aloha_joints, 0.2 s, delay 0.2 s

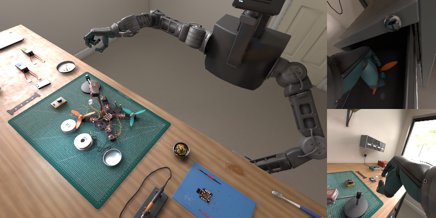R joints 113 107 -93 126 -145 69 -98, 477 -582 1067, 61 -18 -78, 44 -73 52, 5, tips 17 33 107, 18 62 108, 6 43 74, -10 40 66. L joints 50 49 -98 88 -164 60 -67, 506 327 495, 0 0 -100, -80 -60 0, 10, tips 17 -29 107, 17 -65 108, 6 -43 74, -10 -40 66. Torso joints 192. Base. Camera 916 131 1596, -53 -34 -78, -59 81 5
[0.878, 0.850, -1.705, 1.532, -2.856, 1.054, -1.176, 0.11, 0.017, -0.029, 0.107, 0.017, -0.065, 0.108, 0.006, -0.043, 0.074, -0.010, -0.040, 0.066, 1.966, 1.859, -1.616, 2.198, -2.522, 1.196, -1.702, 0.05, 0.017, 0.033, 0.107, 0.018, 0.062, 0.108, 0.006, 0.043, 0.074, -0.010, 0.040, 0.066, 0.192, 0.000, 0.000, 0.000]

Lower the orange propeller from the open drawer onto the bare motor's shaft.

[0.875, 0.844, -1.705, 1.523, -2.858, 1.050, -1.174, 0.11, 0.017, -0.028, 0.106, 0.017, -0.065, 0.107, 0.006, -0.043, 0.074, -0.010, -0.040, 0.067, 1.967, 1.859, -1.616, 2.198, -2.522, 1.196, -1.703, 0.05, 0.017, 0.032, 0.106, 0.018, 0.061, 0.107, 0.006, 0.043, 0.074, -0.010, 0.040, 0.066, 0.192, 0.000, 0.000, 0.000]
